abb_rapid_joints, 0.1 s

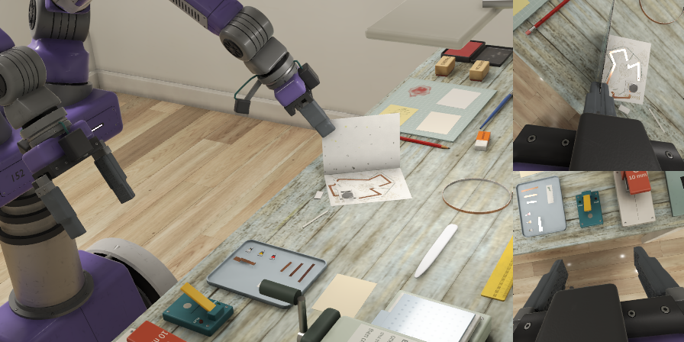R joints 5 21 -6 106 -27 19 6, 550 -289 152, 53 0 -85, 1 -100 0, 94. L joints -32 60 -40 73 -16 33 56, 663 164 99, 45 31 -84, 57 -82 0, 0. Torso joints 111. Camera 1311 -964 731, -51 71 -48, 84 54 -9
T_ROB_R: MoveAbsJ [5.3,21.4,-6.3,105.8,-27.1,19.3,6.4], vmax, fine, tool0;
T_ROB_R: g_MoveTo 94.0;
T_ROB_L: MoveAbsJ [-31.5,60.0,-40.4,73.3,-15.7,33.4,56.5], vmax, fine, tool0;
T_ROB_L: g_MoveTo 0.3;
Set_torso [110.6];

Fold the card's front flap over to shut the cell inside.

T_ROB_L: MoveAbsJ [-29.8,58.0,-38.0,75.0,-16.7,30.0,51.7], vmax, fine, tool0;
